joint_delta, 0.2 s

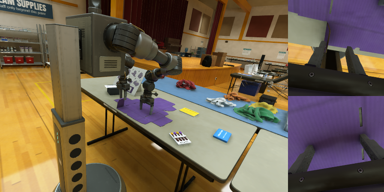R joints 74 5 -115 87 -62 -15 -11, 442 -63 815, 0 0 -100, 5 -100 0, 100. L joints 79 11 -114 125 -70 -26 24, 320 88 896, 1 -7 -100, 4 -100 7, 44. Torso joints 844. Base. Camera -331 -813 1319, 66 67 -33, 74 -67 11

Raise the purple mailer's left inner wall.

R491498495486509499491500 L516582503491524524402500 B500500500
